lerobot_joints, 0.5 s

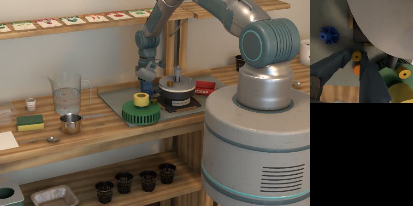R joints -22 71 68 0 40 -75, 657 250 35, 0 0 -100, -99 -11 0, 24. Torso joints 326. Base. Camera -1252 515 867, 90 -14 -41, -15 -99 2
{"j1.pos": -21.7, "j2.pos": 71.3, "j3.pos": 68.2, "j4.pos": 0.3, "j5.pos": 40.3, "j6.pos": -75.0, "grip.pos": 27, "t1.pos": 326.4, "forward.pos": 0.0, "left.pos": 0.0, "turn_left.pos": 0.0}

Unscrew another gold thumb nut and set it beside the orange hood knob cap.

{"j1.pos": -21.7, "j2.pos": 72.7, "j3.pos": 67.5, "j4.pos": 0.3, "j5.pos": 39.4, "j6.pos": -75.1, "grip.pos": 21, "t1.pos": 326.5, "forward.pos": -0.2, "left.pos": 0.0, "turn_left.pos": 0.0}
